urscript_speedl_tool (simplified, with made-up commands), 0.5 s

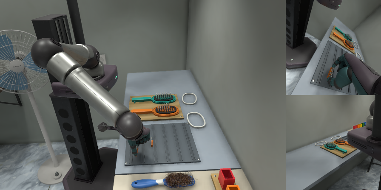R -60 603 632, 0 100 0, 17 0 99, 20, tips 15 23 125, 15 73 125, 6 44 72, -10 40 64, -21 39 58. Base. Camera 647, -3 49 87, 100 6 0

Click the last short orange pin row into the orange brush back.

speedl(in_tool([-0.070, 0.171, -0.072, 0.06, 0.15, -0.09]), a=5)
rq_move(208)
set_thumb([0.000, 0.000, 0.000])
set_index([0.000, 0.000, 0.000])
set_middle([0.000, 0.000, 0.000])
set_ring([0.000, 0.000, 0.000])
set_little([0.000, 0.000, 0.000])
set_base([0.000, 0.000, 0.000])
